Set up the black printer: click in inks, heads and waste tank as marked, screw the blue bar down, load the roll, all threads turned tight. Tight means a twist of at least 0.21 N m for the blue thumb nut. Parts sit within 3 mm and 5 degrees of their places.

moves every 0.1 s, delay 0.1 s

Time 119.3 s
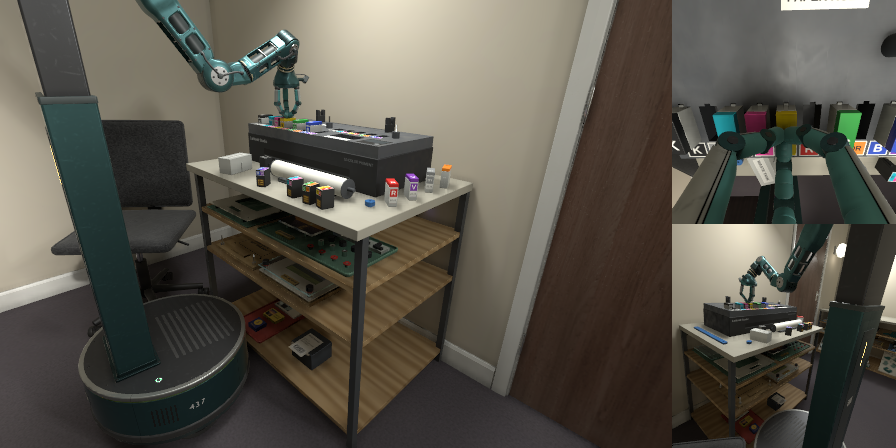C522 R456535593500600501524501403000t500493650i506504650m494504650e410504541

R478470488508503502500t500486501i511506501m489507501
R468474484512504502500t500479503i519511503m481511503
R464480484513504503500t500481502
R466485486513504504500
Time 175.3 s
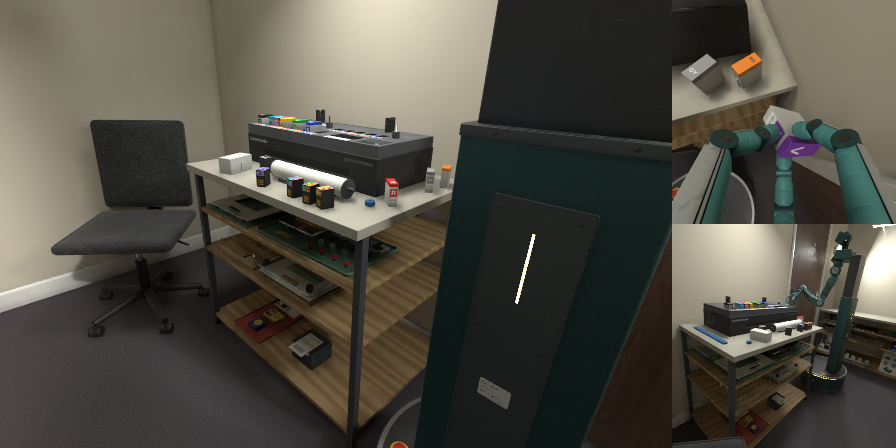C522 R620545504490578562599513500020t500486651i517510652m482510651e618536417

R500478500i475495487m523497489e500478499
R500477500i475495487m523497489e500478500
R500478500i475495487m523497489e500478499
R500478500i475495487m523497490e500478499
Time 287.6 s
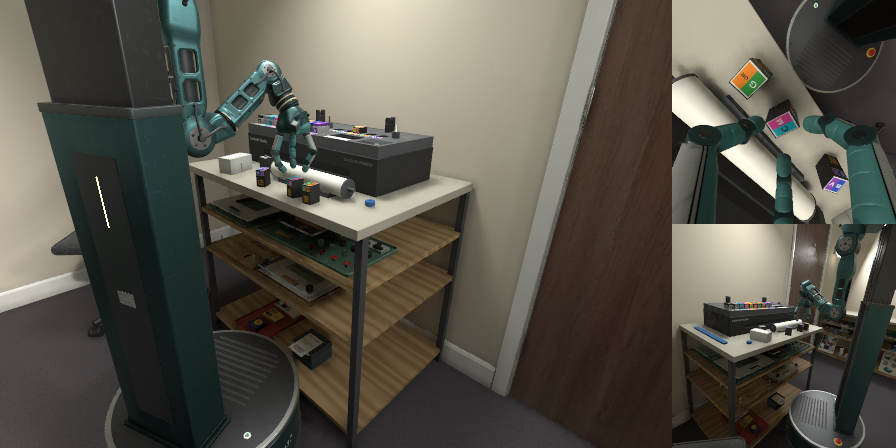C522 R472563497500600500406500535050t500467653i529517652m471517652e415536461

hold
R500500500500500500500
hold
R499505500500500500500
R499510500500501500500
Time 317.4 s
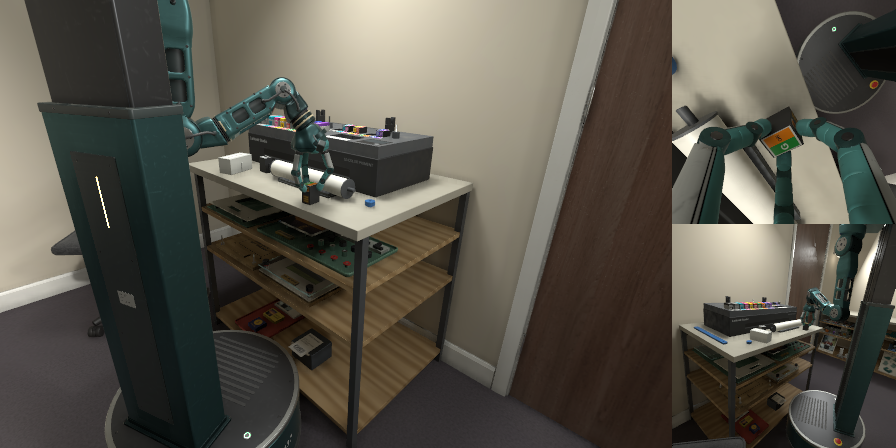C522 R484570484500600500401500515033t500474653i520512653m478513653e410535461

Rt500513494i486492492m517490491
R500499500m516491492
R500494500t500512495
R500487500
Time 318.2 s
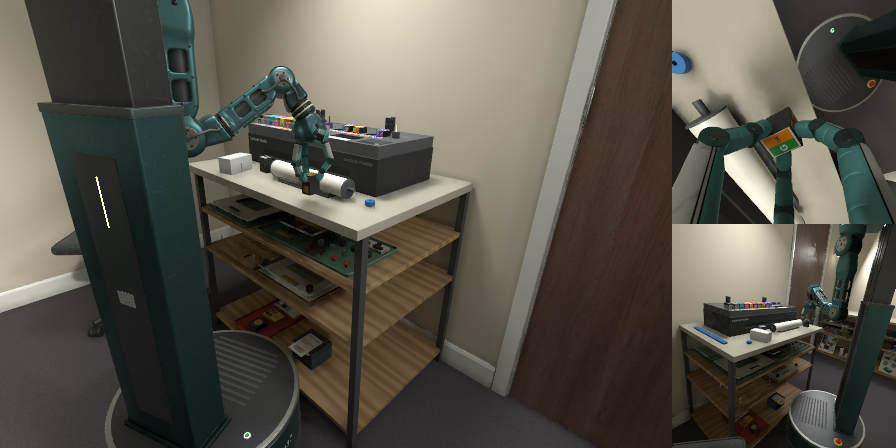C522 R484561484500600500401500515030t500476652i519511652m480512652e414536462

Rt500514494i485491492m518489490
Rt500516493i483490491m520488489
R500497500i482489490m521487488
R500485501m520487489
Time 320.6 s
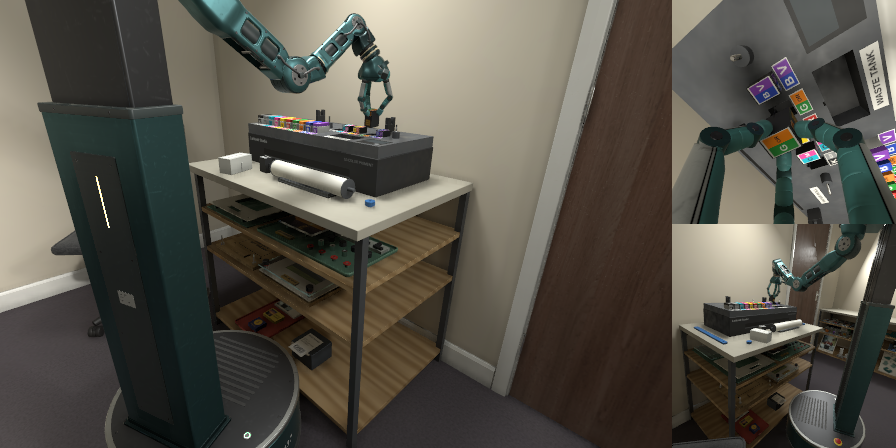C522 R530529551501599513403498525029t500476652i519511652m480512652e469503510

Rt500511496i489493495m514489493
Rm514489493
Rm514488492
Rm514488492
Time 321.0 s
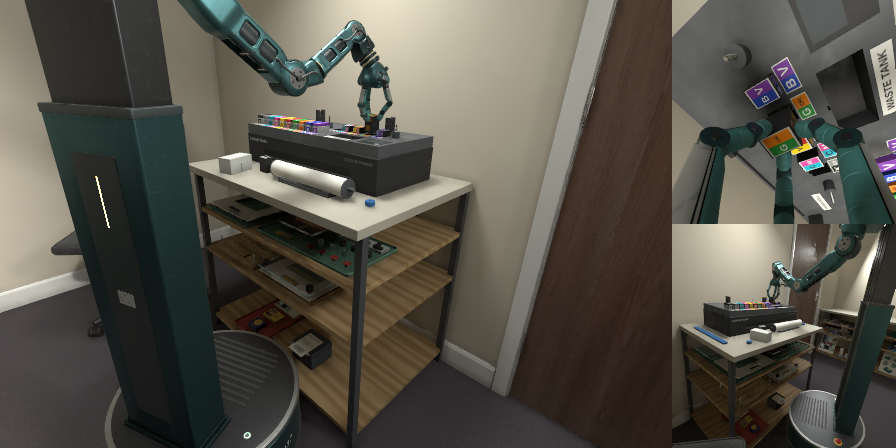C522 R530531551502599513403498525030t500476652i519511652m480512652e468504509

R500501499m514488492
R500503499499500500500m514488492
R500504500t500512495m514488492
R500504500m514488492
Rm514488492
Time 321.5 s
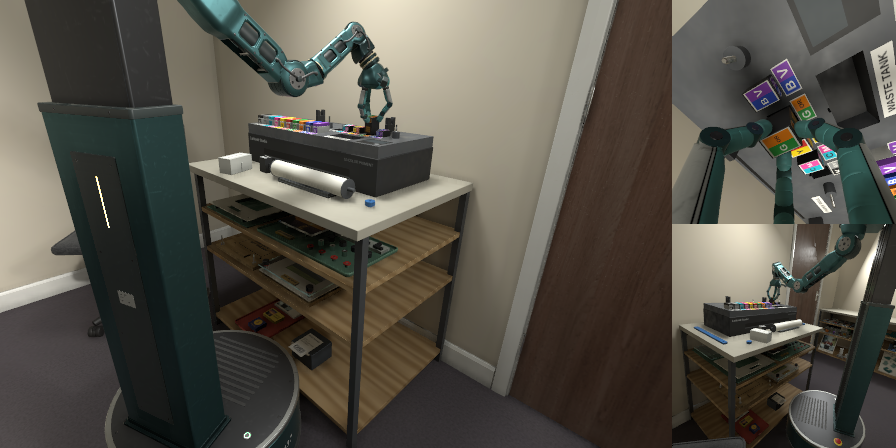C522 R530532551502599512403499525030t500476652i519511652m480512652e468504509

R500501498499500499500m514488492
R499500499498500498500m514488492
R497501500497500497500m514488492
R498502502495500498500m514488492
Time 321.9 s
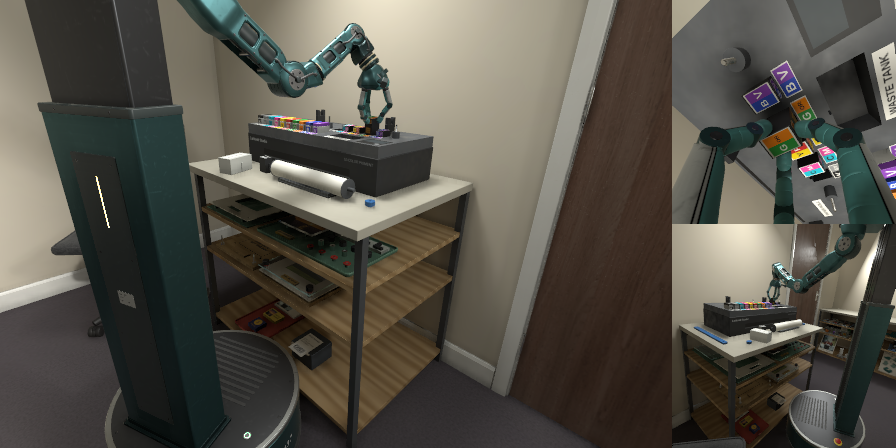C522 R530533551504599511403501525030t500476652i519511652m480512652e467505509

R499503504493500500500i489493495m514488492
R501504504493500501500m514488492
R501506503495500502500t499513495i488493495m515487492
R501506502497500502500t499514494i487492493m515486491
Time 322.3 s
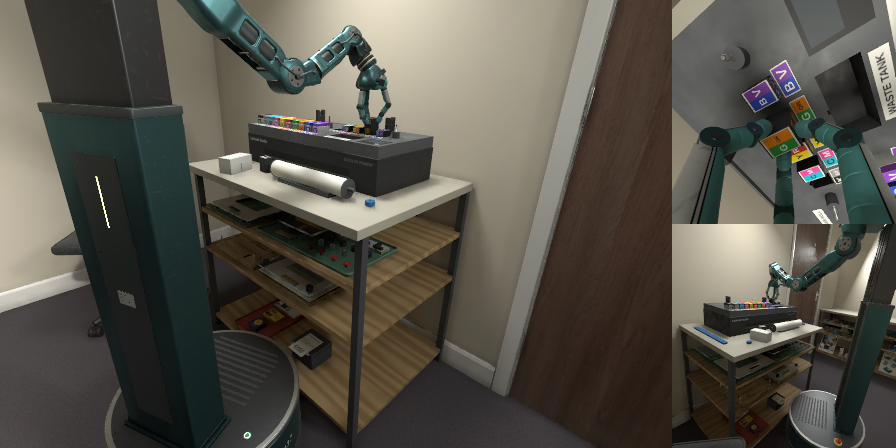C522 R530534552503600502403503525030t500476652i519511652m480512652e467501513

R501504501m515486491
R501503500m515486491
Ri487492494m515486491
Rm515486491
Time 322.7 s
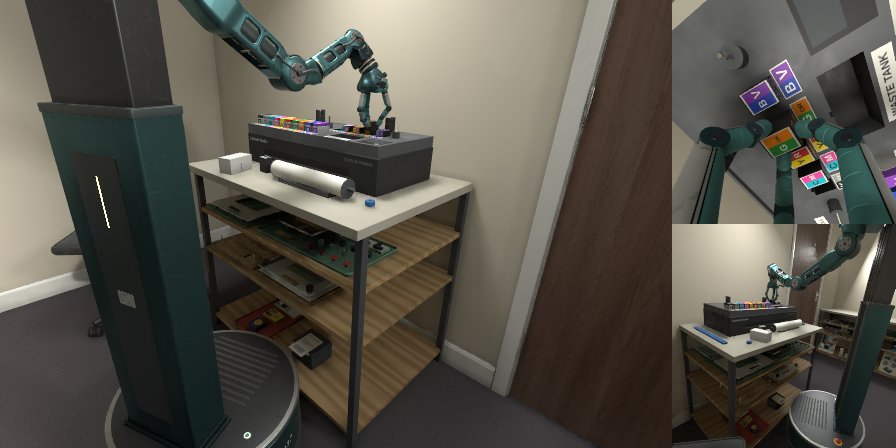C522 R530536552502600500403502525029t500476652i519511652m480512652e468501513

Rt499515494i486492493m516486490
Rm516486490
Rt500508497i492495497m509492496
Rt500501500i499500500m501499500
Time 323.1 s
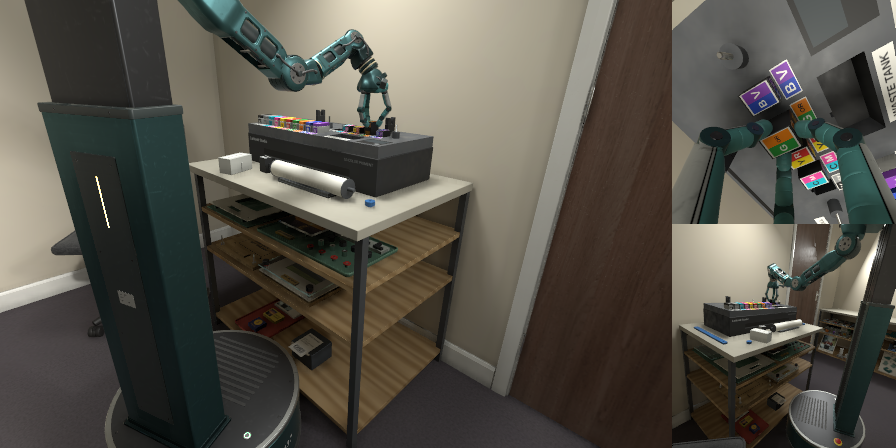C522 R530536552502600500403502525030t500476652i519511652m480512652e468501513

Rt500499500i501500500m499500500
Rt500498500i501501500m499501500
Ri502501500m499501500
Rt500498500i502501500m498501500
Rt500498500i502501500m498501500
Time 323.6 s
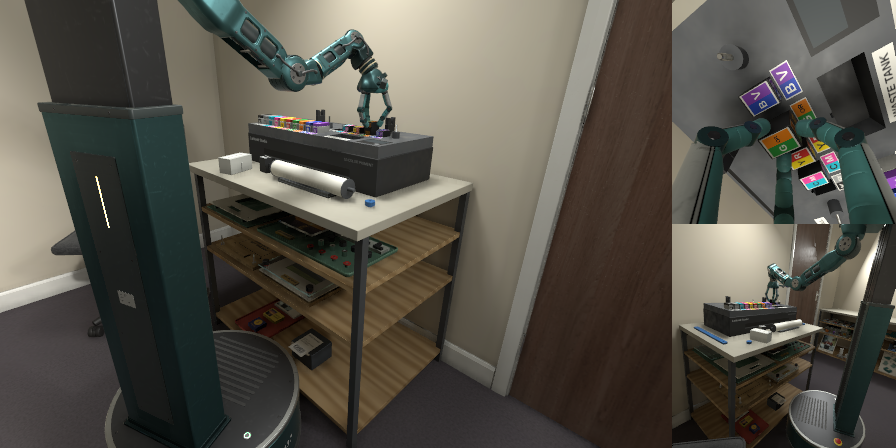C522 R530536552502600500403502525036t500473653i522512652m477513653e468501513

hold
Ri503502500
hold
R500495500
R500486500m499500500
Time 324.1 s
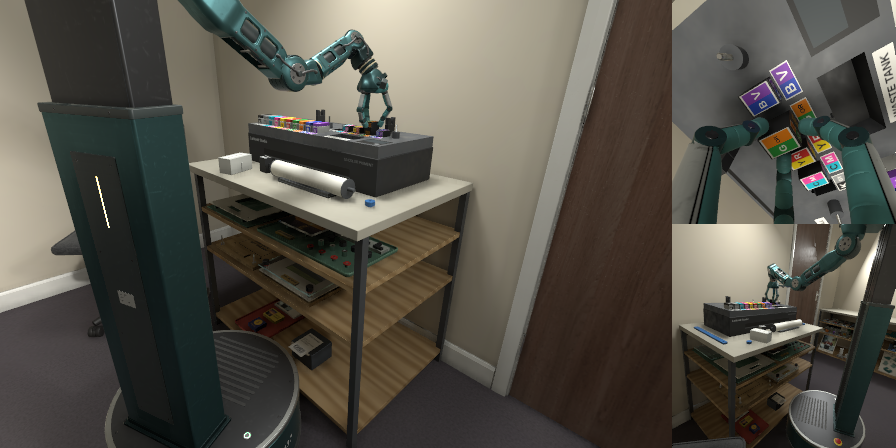C522 R530536552502600500403502525040t500471653i524514652m476514653e468501513

R500483501t500506500i496497500m505497500
R500490501500500501500t500511500i491495500m510494500
Rt500513500i490494500m511494500
Rt500512500i490494500m511494500
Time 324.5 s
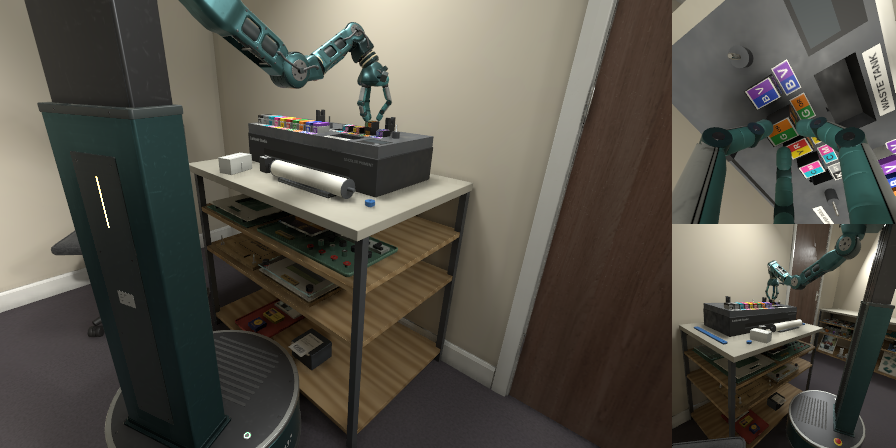C522 R530531553501600500403501525023t500481653i518510653m483510653e469499514

R501500501t500506500i495497500m505497500
Rt500504500i495497500m504497500
Rt500503499i497498499m504498498
R500501500499500501500t500507497i492495496m509495495
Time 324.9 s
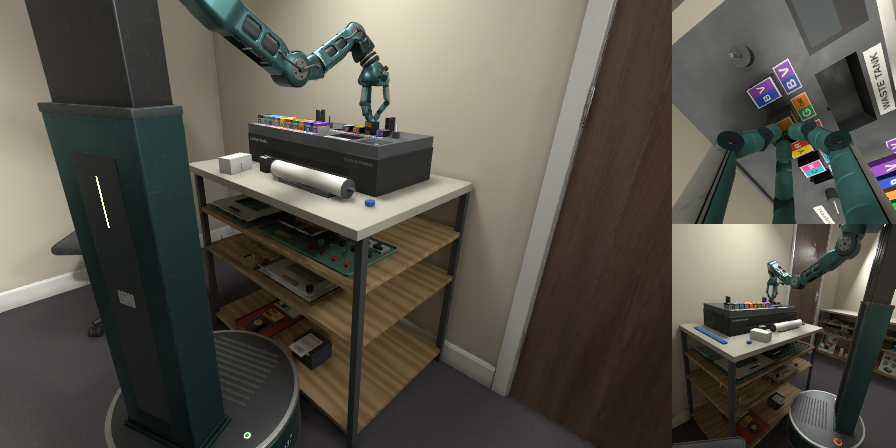C522 R531531553501600500403501525006t500489652i511506652m491505652e469498514

R501501501t500500499i499499500m501500500
Rt500498501
R501503501
R500507500
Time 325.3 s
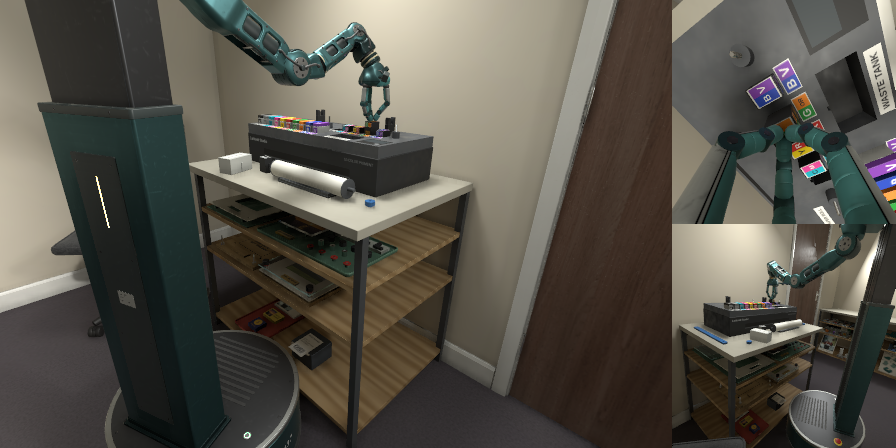C522 R531532553500600499403500525005t500489652i510506652m491505652e469497515

R500512500
R500516500
R500518500
R500516500500500501500m498501501
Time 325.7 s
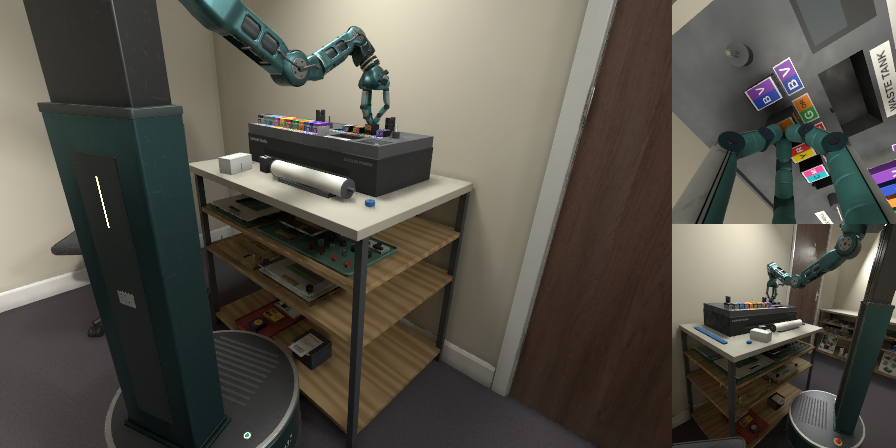C522 R531534553501600500403501525005t500489653i510506652m491505652e469498514

R500519499
R500521499
R499524500
R500518501i501500501m498501501
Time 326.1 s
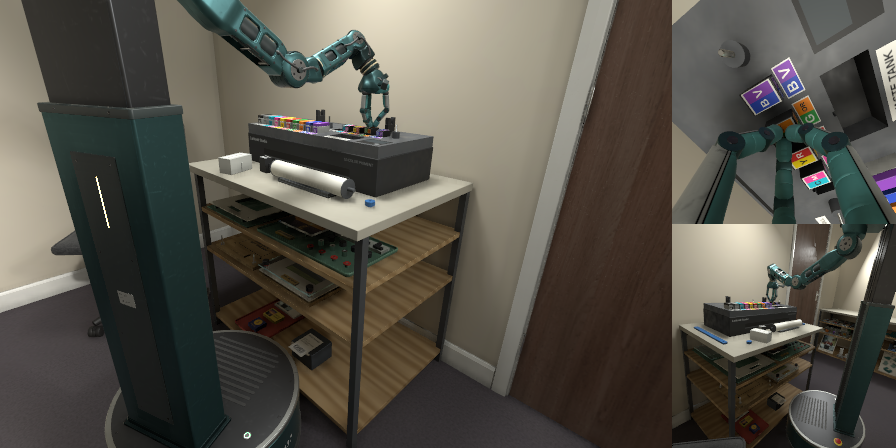C522 R531538553501600500403500525004t500490652i509505652m491505652e469499513

R500516500
Rt500498501i501501502m497502502
hold
Rt500497501
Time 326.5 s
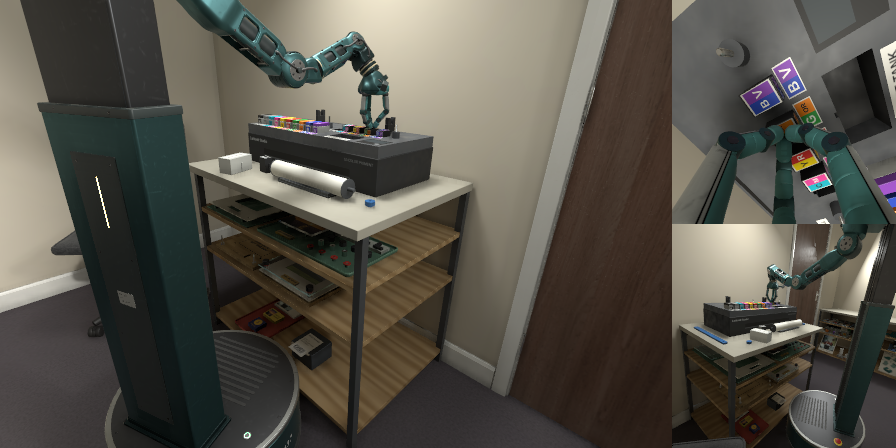C522 R531538553501600501403501525004t500490652i509505652m491505652e469499514

hold
R500515500
R500509500t500497502i502501503e497498498
R500500500m496502503e498489498
R500488501t500497502e498481499
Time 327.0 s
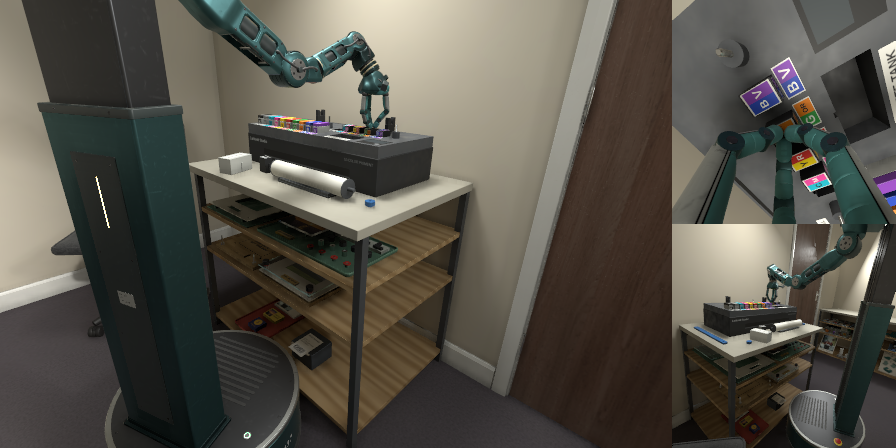C522 R531537553500600500403500525006t500488653i509505653m490506653e468497513

R500477500m498501501e500478500
R499475499t500501499i500500499m501499499e500478500
R499477498m502499498e500479500
R500479500e500479500
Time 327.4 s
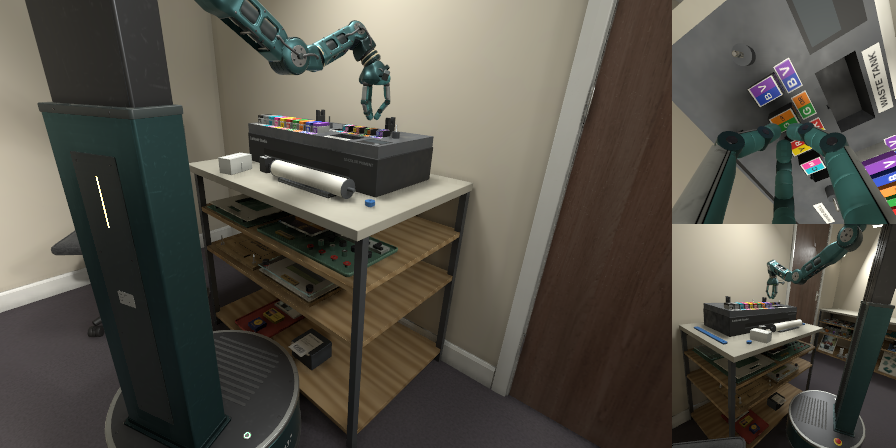C522 R531528553500600500403500525008t500488653i510506653m489506653e468488513

R501482501t500501500i500500499m501499499e500480500
R500489501e499483499
hold
hold
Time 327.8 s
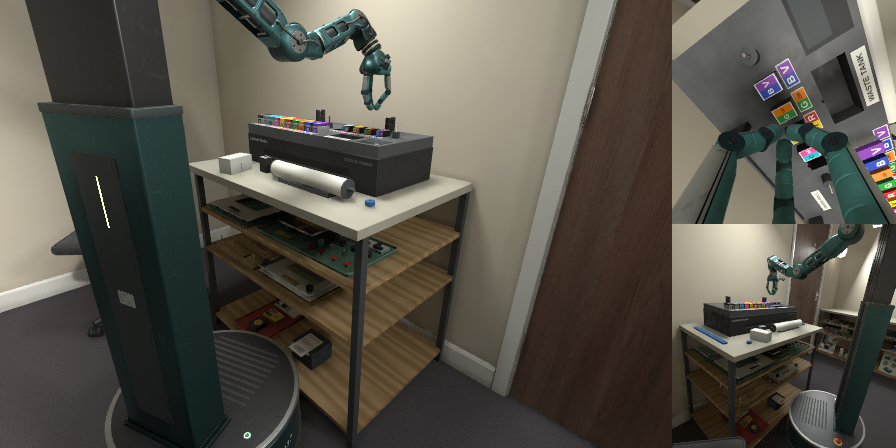C522 R531523553500600500403500525006t500489653i510506652m490506652e468481513

hold
R501499500
hold
R494500500t500495500i504502500m496502500
